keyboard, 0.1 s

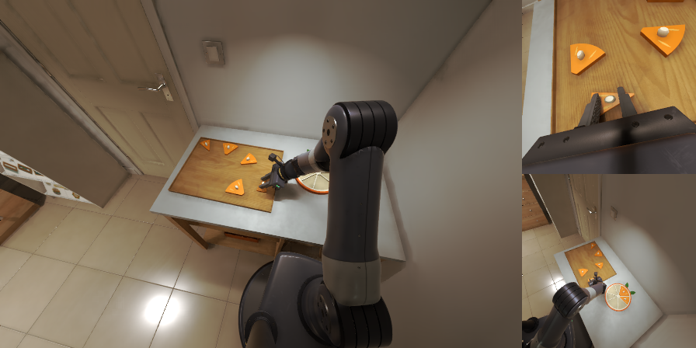R 9 670 430, -65 75 13, 19 0 98, 33. Base. Camera 700, 0 81 58, 100 0 0

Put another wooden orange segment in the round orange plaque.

> d1 x33
